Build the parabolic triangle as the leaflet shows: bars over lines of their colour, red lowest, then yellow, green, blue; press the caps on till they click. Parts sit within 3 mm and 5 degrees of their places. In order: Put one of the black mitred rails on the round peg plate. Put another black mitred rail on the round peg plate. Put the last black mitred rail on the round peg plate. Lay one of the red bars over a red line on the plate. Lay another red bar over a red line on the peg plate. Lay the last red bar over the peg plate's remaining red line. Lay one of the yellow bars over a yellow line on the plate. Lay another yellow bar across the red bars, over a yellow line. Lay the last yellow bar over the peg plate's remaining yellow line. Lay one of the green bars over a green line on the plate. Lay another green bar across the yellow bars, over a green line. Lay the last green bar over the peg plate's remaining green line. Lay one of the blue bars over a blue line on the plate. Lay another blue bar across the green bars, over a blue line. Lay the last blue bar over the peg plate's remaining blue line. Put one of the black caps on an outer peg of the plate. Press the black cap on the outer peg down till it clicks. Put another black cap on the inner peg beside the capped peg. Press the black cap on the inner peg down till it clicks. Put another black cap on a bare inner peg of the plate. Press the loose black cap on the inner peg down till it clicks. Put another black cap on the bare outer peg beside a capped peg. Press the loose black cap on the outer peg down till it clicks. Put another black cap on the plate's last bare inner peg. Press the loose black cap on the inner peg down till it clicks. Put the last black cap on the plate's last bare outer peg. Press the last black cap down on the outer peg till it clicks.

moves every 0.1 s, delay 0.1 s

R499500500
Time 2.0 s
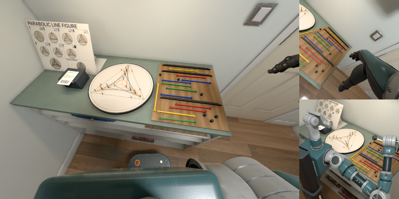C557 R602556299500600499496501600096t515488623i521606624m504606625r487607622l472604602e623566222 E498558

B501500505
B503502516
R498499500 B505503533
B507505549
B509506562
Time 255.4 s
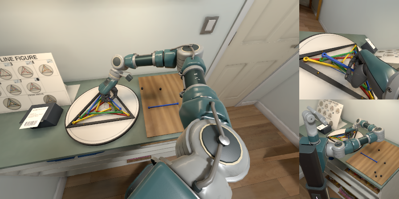C551 R444614338493599489426488434000t518537606i519553608m507543566r491540559l480538554e541553345 E455551

hold
R500500499
R500502499501500500500
R500503499
R500503499
R499503499
R499503499
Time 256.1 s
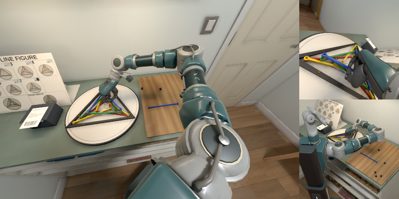C551 R444615338493599490426488434000t518537606i519553608m507543566r491540559l480538554e541553345 E455551

R500504499
R500504499
hold
R500501499
hold
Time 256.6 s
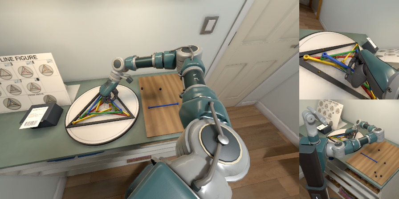C551 R444617338493599490426488434000t518537606i519553608m507543566r491540559l480538554e540554345 E455551

hold
R500502499e498498501
R500505499
R500506499
R500505499
R500503499
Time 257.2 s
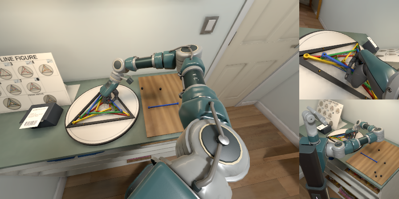C551 R444618338493599490426488434000t518537606i519553608m507543566r491540559l480538554e540554345 E455551

hold
hold
hold
Rt502509495i502491495l499500500
Rt500499500i500499500l500500501
Ri500501500l501500500
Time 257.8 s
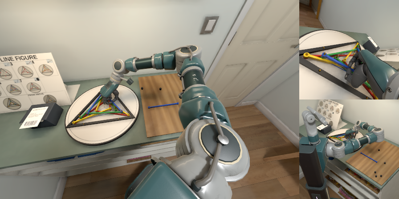C551 R444619338493599490426488434000t518537606i520553608m507543566r491540559l479538554e540554345 E455551

Rt499498500i499502500l501500500
Rt499498500i499503500
Rt500497500i499503500
Rt500496500i499507499m500500503r500500502l500500501
Rt500498500m500500505l500500503
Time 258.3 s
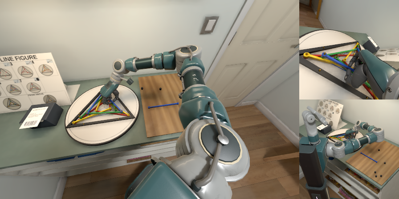C551 R444619338493599490426488434002t518533606i518557608m507543566r491540558l479538554e540554345 E455551

Rm500500506r499501505
Rt500500501m499500505r499500504
Rl500500501
Rr500500502l500500501
Rm500501501r500500502
Rl500501501
Rr500500502
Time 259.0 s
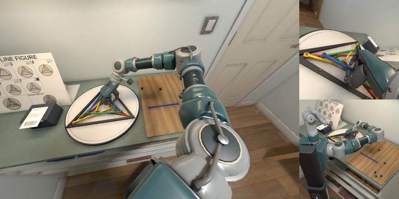C551 R444619338493599490426488434006t517532607i518563607m506543573r490540565l479538558e540554345 E455551

R500497498m500500501l500501501
R500493498
R505489499500498500500
R514486499500495500500
R527488499500491500500
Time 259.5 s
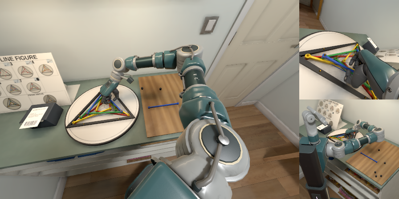C551 R445617338493599490427488432006t517532607i518563607m506543574r490540566l478539559e541553345 E455551

R542493498500486500500
R552499498500482500500
R556501498500481500500e531500492
R556502499500481500500e530499490
R555503499500481500500e528499490
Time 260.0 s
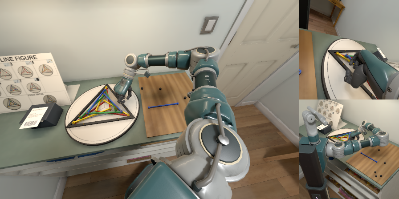C551 R468615338495599489448488415006t518532607i518563607m506543574r490540566l478539559e554554342 E455551

R555504499500481499500
R555504498500481499500
R556504498500481499500
R556505499500481499500
R555506499500481499500
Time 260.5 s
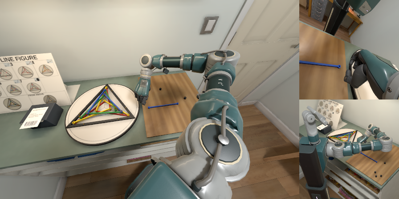C551 R497617338498599488478488403006t518532607i518563607m506543574r490540566l478539559e568554335 E455551

R555507498500481499500
R548508498500483499500
R535507499500488499500
R520506499500493499500
R508503499
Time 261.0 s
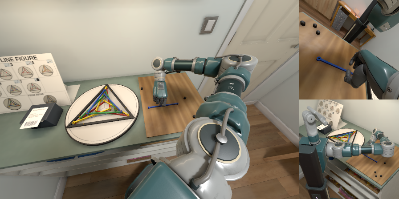C551 R519620339501599488505488401006t518532607i518563607m506543574r490540566l478539559e579555328 E455551

hold
hold
R500506499501499500500
R500512498
R500514498
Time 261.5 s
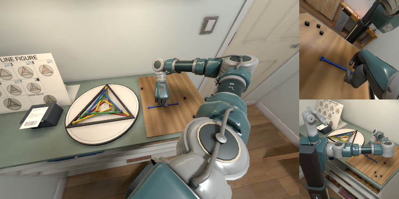C551 R521622339501599489507489401006t518532607i518563607m506543574r490540566l478539559e580555328 E455551

R500512499
R500509499
R500506499
R500503498
hold
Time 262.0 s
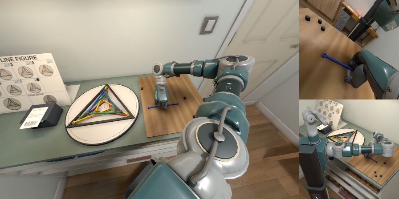C551 R521628339501599489507489401006t518532607i518563607m506543574r490540566l478539559e578555329 E455551

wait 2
Rt500505500i500496501
hold
Ri501495500
Ri501494500
Ri501494500
